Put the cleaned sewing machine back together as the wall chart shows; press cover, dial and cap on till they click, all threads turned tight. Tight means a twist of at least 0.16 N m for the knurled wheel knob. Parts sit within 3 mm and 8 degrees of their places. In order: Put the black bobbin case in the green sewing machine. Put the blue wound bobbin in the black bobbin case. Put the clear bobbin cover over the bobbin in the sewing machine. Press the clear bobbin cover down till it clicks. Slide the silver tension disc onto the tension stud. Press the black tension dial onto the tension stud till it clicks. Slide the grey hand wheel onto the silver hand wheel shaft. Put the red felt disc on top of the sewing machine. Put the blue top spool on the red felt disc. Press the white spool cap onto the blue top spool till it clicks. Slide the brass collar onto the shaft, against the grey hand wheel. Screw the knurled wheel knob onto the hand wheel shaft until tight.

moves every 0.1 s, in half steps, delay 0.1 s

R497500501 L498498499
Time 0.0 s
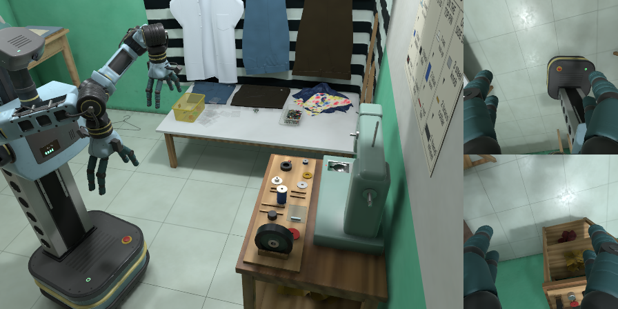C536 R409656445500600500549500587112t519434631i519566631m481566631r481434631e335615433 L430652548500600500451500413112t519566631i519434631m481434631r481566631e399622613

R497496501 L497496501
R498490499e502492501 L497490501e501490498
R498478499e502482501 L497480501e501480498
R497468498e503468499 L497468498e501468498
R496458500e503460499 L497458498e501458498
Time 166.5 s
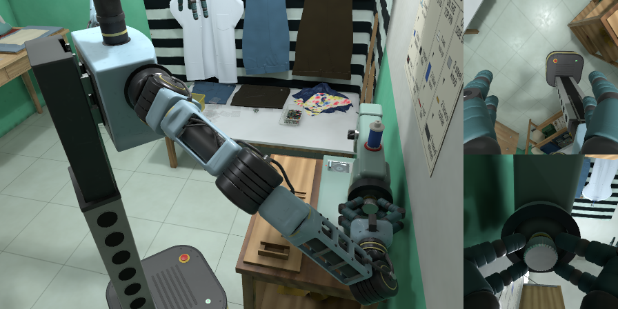C536 R570654404527500596406520527029t519478609i519523609m481523609r481478609e499606372 L461587577500600500547500412112t519566631i519434631m481434631r481566631e389557586

R497498501476500416500
R497498501488500456500
hold
R497498501
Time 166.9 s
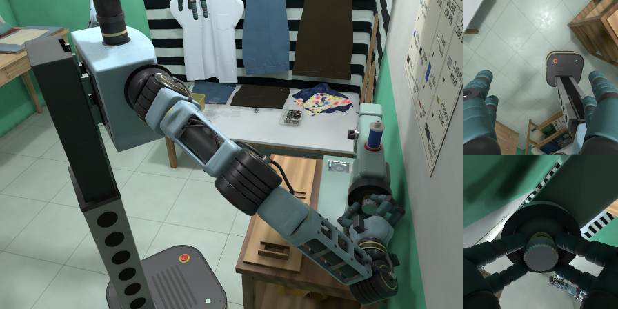C536 R570654404527500596432571519029t519478609i519523609m481523609r481478609e498606372 L461587577500600500547500412112t519566631i519434631m481434631r481566631e389557586

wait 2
Rt500505500i500495500m500495500r500505500
hold
Rt500505500i500495500m500495500r500505500
Rt500505500i500495500m500495500r500505500
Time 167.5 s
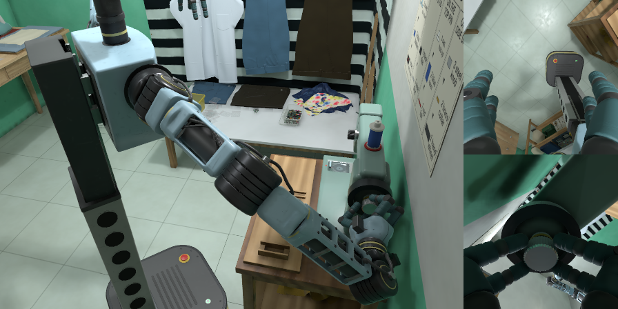C536 R570654404527500596432571519022t519481609i519519609m481519609r481481609e498606372 L461587577500600500547500412112t519566631i519434631m481434631r481566631e389557586

Rt500505500i500495500m500495500r500505500
R497498501501500503500t500499500i500501500m500497500r500505500
Rm500501499r500503500
R496498503502500508500t500503498i500496497m500497497r500502498
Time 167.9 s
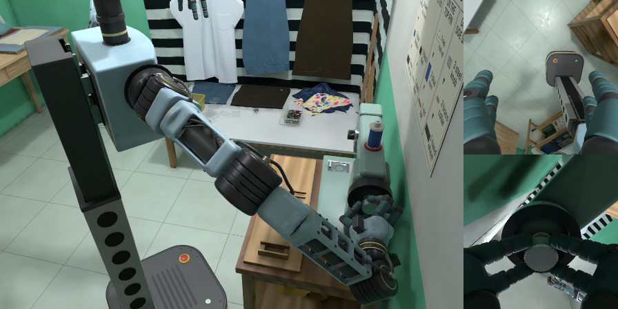C536 R570654404527500596432570520018t519483610i519517610m481516610r481486609e498606372 L461587577500600500547500412112t519566631i519434631m481434631r481566631e389557586

R497498501511500541500t500506497i500493496m500494496r500504496
R497498501523500582500r500504497
R497498501531500612500i500494497
R496498500534500623500i500494497m500495497r500505497
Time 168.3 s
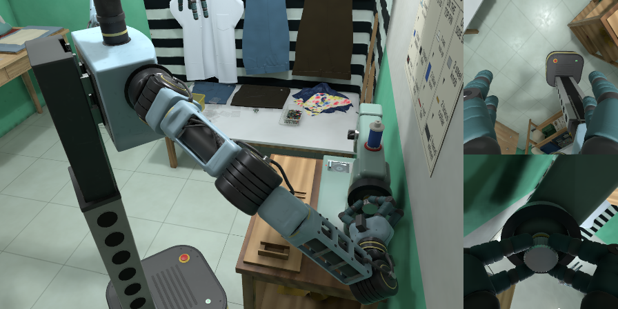C536 R570654405527500596418553523014t519485608i519515608m481514608r481487608e498606372 L461587577500600500548500412112t519566631i519434631m481434631r481566631e389557586

R496498500535500625500t500504498m500494497
R497498498535500625500i500494496r500505496
R497498498535500625500
R497498498535500625500
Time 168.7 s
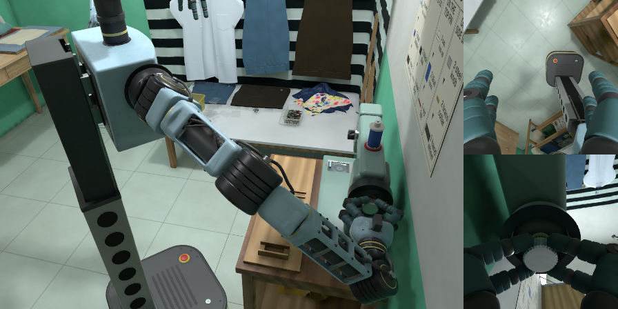C536 R570654405527500596406478527012t519486608i519514608m481513608r481487608e498606372 L461587577500600500548500412112t519566631i519434631m481434631r481566631e389557586

R497498498535500625500
R497498498535500625500
R497498498535500625500
R497498498535502625500
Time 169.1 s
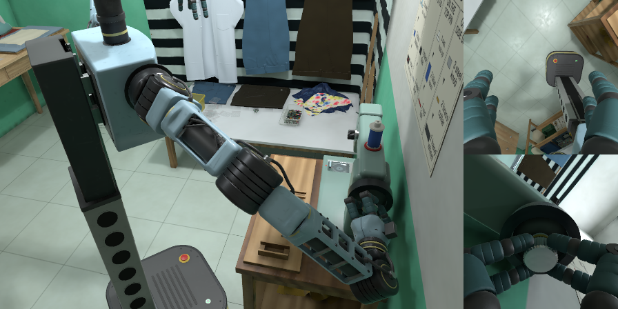C536 R570654405527500596448416515012t519486608i519514608m481513608r481487608e498606372 L461587577500600500548500412112t519566631i519434631m481434631r481566631e389557586

R497498498535502625500
R497498498535500625500e504496505
R497498498537500626500
R497496498537500626500
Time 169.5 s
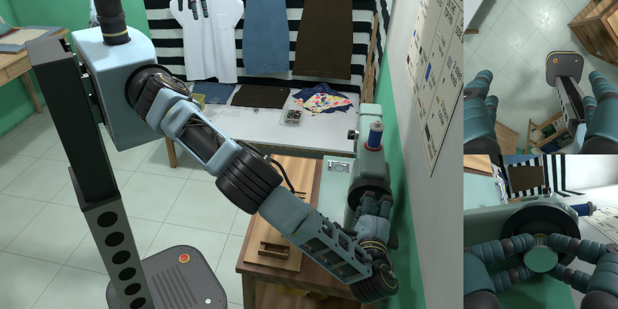C536 R570654405527500596531405492012t519486608i519514608m481513608r481487608e499606373 L461587577500600500548500412112t519566631i519434631m481434631r481566631e389557586

R497498498535502625500
R497498498535500625500
R497496498535500625500
R497496498535500625500
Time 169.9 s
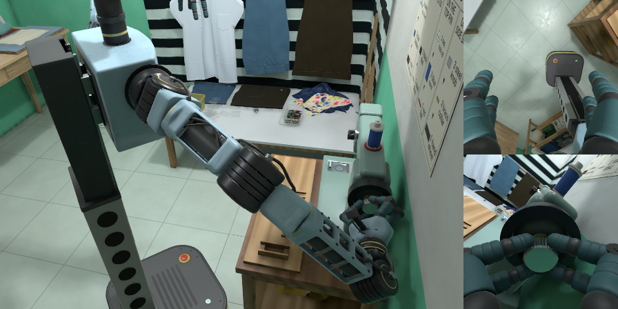C536 R570654405527500596582447477012t519486608i519514608m481513608r481487608e499605373 L461587577500600500547500412112t519566631i519434631m481434631r481566631e389557586

R497496498535502625500
R497496498533502617500
R497496498524500584500
hold
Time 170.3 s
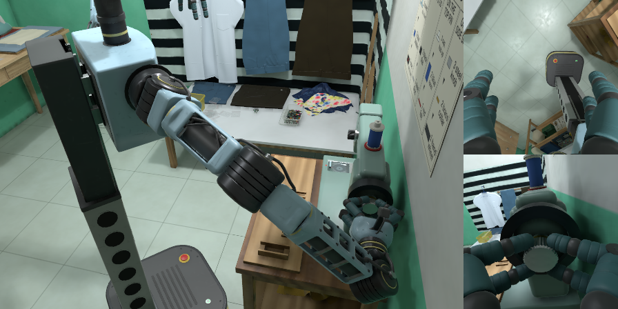C536 R570654405527500596594522473012t519486608i519514608m481513608r481487608e499605372 L461587577500600500547500412112t519566631i519434631m481434631r481566631e389557586

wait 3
Rt500503498i500496498m500496497r500504497
Rt500501499i500499499m500499499r500501499
Rt500499500i500501500m500501500r500499500
R497496498499500490500t500497500i500503500m500503500r500497500
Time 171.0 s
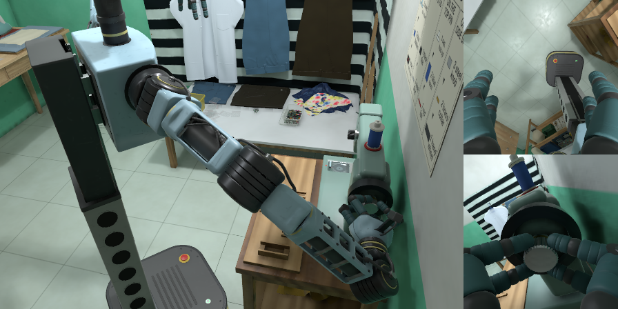C536 R570654405527500596588541475014t519485608i519515608m481514608r481486608e499605373 L461587577500600500547500412112t519566631i519434631m481434631r481566631e389557586

R497496498488500456500t500495500i500505500m500505500r500495500
R497498498476500416500t500492500i500508500m500508500r500491500
R498498499468500386500t500493500i500507500m500508500r500491500e503498504
R497498501465500375500t500497500i500503500r500495500
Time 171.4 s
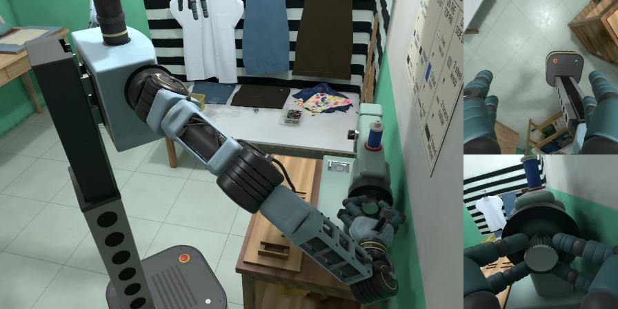C536 R569654404527500596596501473029t519477609i519522609m481521609r481478609e499605373 L461587577500600500547500412112t519566631i519434631m481434631r481566631e389557586

R499498502465500375500m500501500r500499500
R497498501465500375500
R497498501465500375500
R497498501465500375500
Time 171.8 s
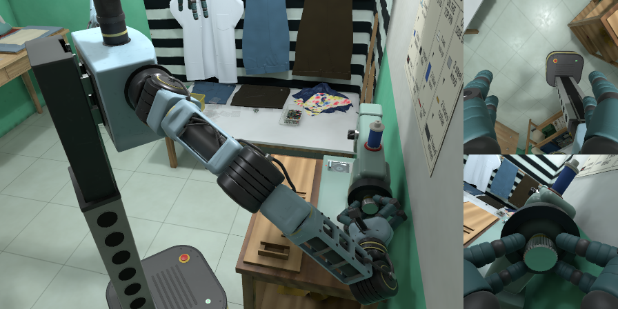C536 R570654404527500596575437479030t519477609i519523609m481523609r481477609e499605373 L461587577500600500547500412112t519566631i519434631m481434631r481566631e389557586

R497498501465500375500
R497498501463500374500
R497498501463500374500
R497498501463500374500
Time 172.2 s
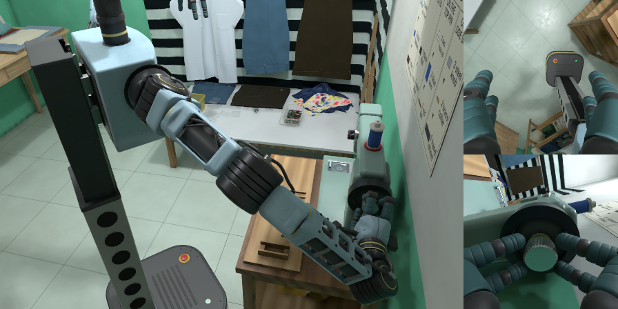C536 R570654404528500596510400497030t519477609i519523609m481523609r481477609e499606372 L461587577500600500547500412112t519566631i519434631m481434631r481566631e389557586

R497498501465500375500
R497498501465500375500
R497498501465500375500
R497498501463500374500
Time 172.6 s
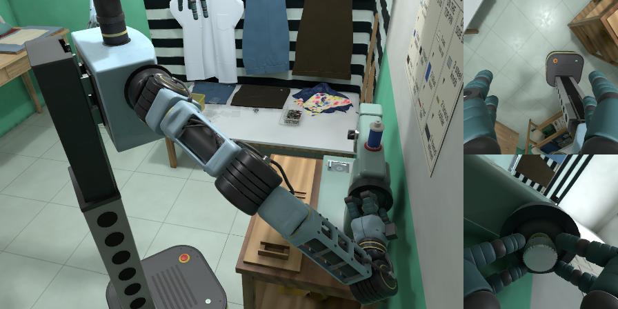C536 R570654404528500596432429519030t519477609i519523609m481523609r481477609e498606372 L461587577500600500547500412112t519566631i519434631m481434631r481566631e389557586

R497498501463500374500
R497498501465500375500e507500504
R497498501465498375500
R497498501465500375500
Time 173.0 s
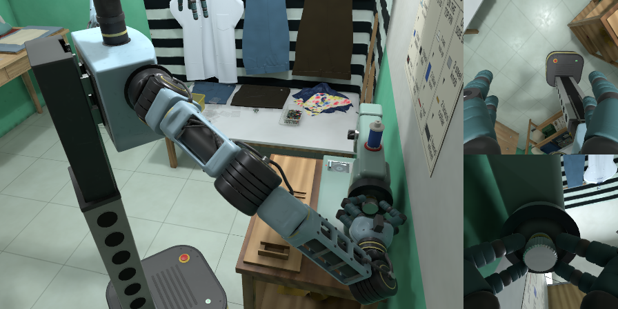C536 R570654405527500596404501527030t519477609i519523609m481523609r481477609e499606372 L461587577500600500547500412112t519566631i519434631m481434631r481566631e389557586

R498498499463500374500
R498498499467500380500
R497498501476500416500
hold
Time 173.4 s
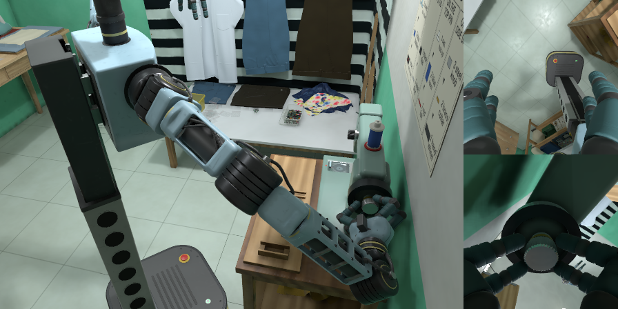C536 R570654404527500596425563521030t519477609i519523609m481523609r481477609e498606372 L461587577500600500547500412112t519566631i519434631m481434631r481566631e389557586

hold
R497498501499500497500
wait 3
Rt500504500i500495500m500496500r500505500
hold
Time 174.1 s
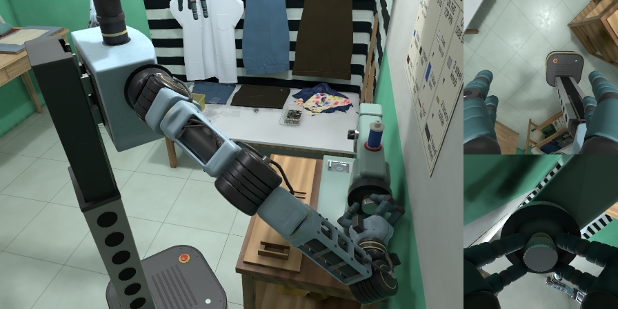C536 R570654405527500596432571519029t519477609i519523609m481522609r481477609e498606372 L461587577500600500547500412112t519566631i519434631m481434631r481566631e389557586

Rt500504501m500496501
R497498501501500503500t500504501i500495501m500496501r500505501
Rt500505500m500495500
Rt500505500i500495500m500495500r500505500
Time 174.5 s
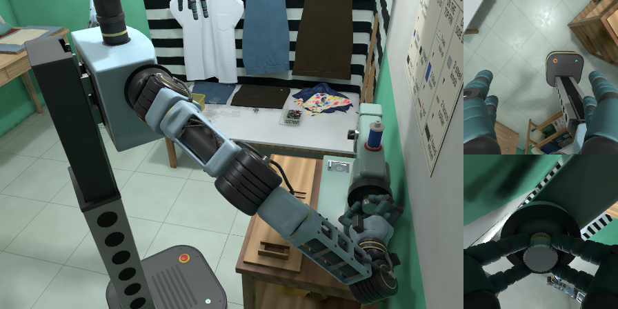C536 R570654405527500596432570519018t519483609i519517609m481517609r481483609e498606372 L461587577500600500547500412112t519566631i519434631m481434631r481566631e389557586

Rt500500499i500501500m500495500r500505500
R497498501502500508500t500501499i500498499m500499499r500502499
R497498501510500543500t500503498i500495497m500497497r500504497
R497498501523500582500t500504498i500494496m500496496r500504496
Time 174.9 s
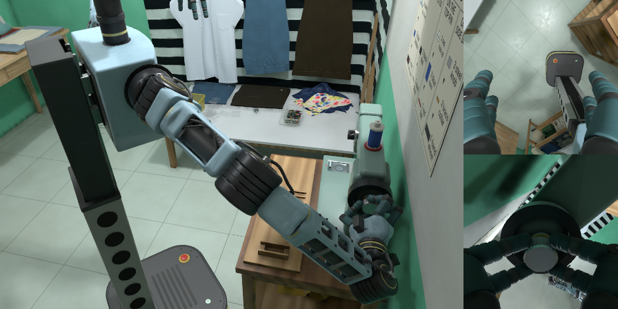C536 R570654405527500596426565521014t519485609i519515609m481515609r481486609e498606372 L461587577500600500547500412112t519566631i519434631m481434631r481566631e389557586

R498498499531500612500t500504498m500495497r500505497
R497498498534500623500i500495497m500495497r500505497
R497498498535500625500t500504498i500494497m500494497r500505497
R497498498535500625500i500493496r500506496
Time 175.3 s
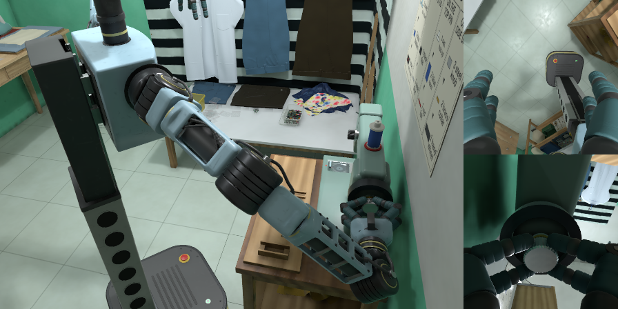C536 R570654405527500596404508527012t519486608i519514608m481513608r481487608e498606372 L461587577500600500548500412112t519566631i519434631m481434631r481566631e389557586

R497498498535502625500
R497498498535500625500
R497498498535500625500
R497498498535500625500
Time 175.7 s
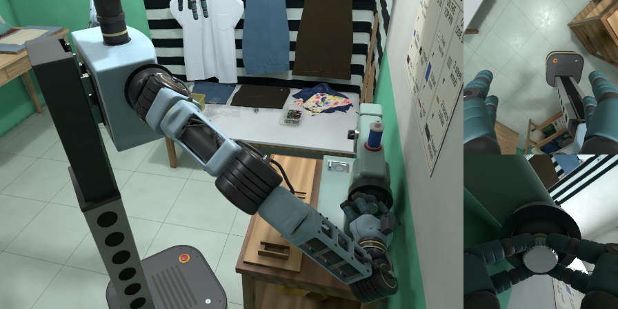C536 R570654405527500596427435521011t519486608i519513608m481513608r481487608e498606372 L461587577500600500548500412112t519566631i519434631m481434631r481566631e389557586

R497498498535500625500
R495498497535500625500
R495498497535500625500e507496504
R495498497535500625500
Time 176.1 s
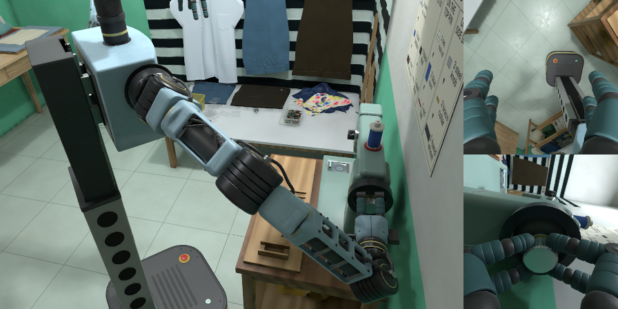C536 R570654405527500596493400502011t519486608i519513608m481513608r481487608e498606372 L461587577500600500548500412112t519566631i519434631m481434631r481566631e389557586

R495498497535500625500
R495498497535500625500
R495498497535502625500
R495496497535502625500
